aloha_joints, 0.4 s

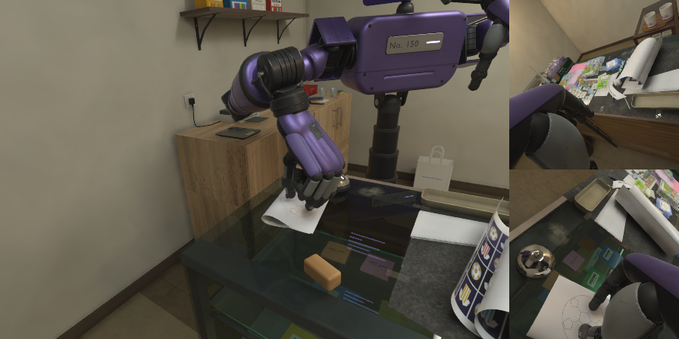R joints 54 62 -32 85 79 -96 -32, 709 -694 37, -25 -25 -93, 66 66 -36, 15, tips 27 52 216, 28 113 218, 11 75 127, -17 70 113, -37 69 102. L joints 109 10 -82 105 70 -99 92, 658 -78 263, 0 0 -100, -100 0 0, 168, tips 26 19 216, 37 -182 218, 7 -183 219, -22 -184 213, -49 -181 180. Torso joints 431. Camera 1369 -904 423, -91 12 -39, 17 98 -7
[1.906, 0.176, -1.427, 1.841, 1.224, -1.736, 1.609, 1.00, 0.026, 0.019, 0.216, 0.037, -0.182, 0.218, 0.007, -0.183, 0.219, -0.022, -0.184, 0.213, -0.049, -0.181, 0.180, 0.947, 1.080, -0.550, 1.492, 1.372, -1.678, -0.564, 0.09, 0.027, 0.052, 0.216, 0.028, 0.113, 0.218, 0.011, 0.075, 0.127, -0.017, 0.070, 0.113, -0.037, 0.069, 0.102, 0.431]

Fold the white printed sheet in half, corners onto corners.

[1.906, 0.176, -1.428, 1.840, 1.223, -1.735, 1.609, 1.00, 0.026, 0.019, 0.216, 0.037, -0.182, 0.218, 0.007, -0.183, 0.219, -0.022, -0.184, 0.213, -0.049, -0.181, 0.180, 0.788, 1.159, -0.433, 1.529, 1.511, -1.501, -0.622, 0.22, 0.026, 0.038, 0.218, 0.026, 0.127, 0.220, 0.011, 0.076, 0.130, -0.017, 0.070, 0.115, -0.037, 0.069, 0.104, 0.431]
